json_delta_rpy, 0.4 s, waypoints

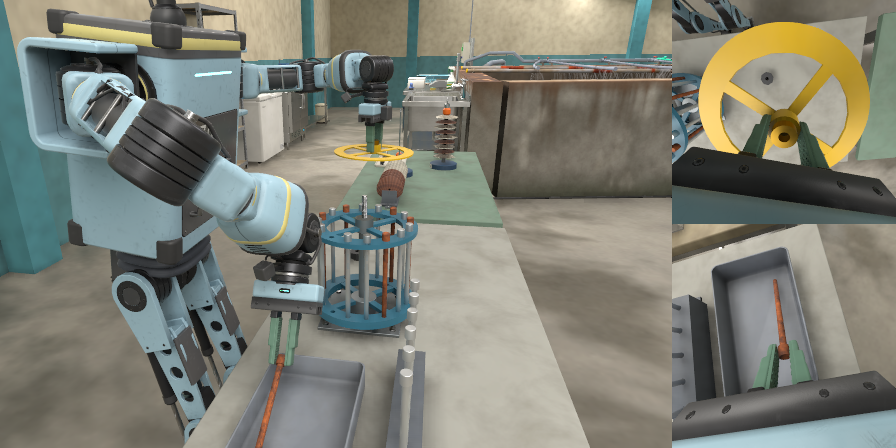R 335 -337 107, 0 -52 -86, -100 0 0, 16. L 393 361 325, -1 0 -100, 33 95 0, 37. Base. Camera 560 -950 571, -20 92 -34, 98 20 -1

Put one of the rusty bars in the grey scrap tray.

{"right": {"position": {"x": -0.2, "y": -1.0, "z": -68.2}, "rotation": {"roll": 16.9, "pitch": -0.1, "yaw": 0.4}, "grip": 0.10}, "left": {"position": {"x": -0.1, "y": 0.1, "z": 1.5}, "grip": 0.25}, "base": {"forward": 0.0, "left": -0.2, "turn_left": 0.0}}
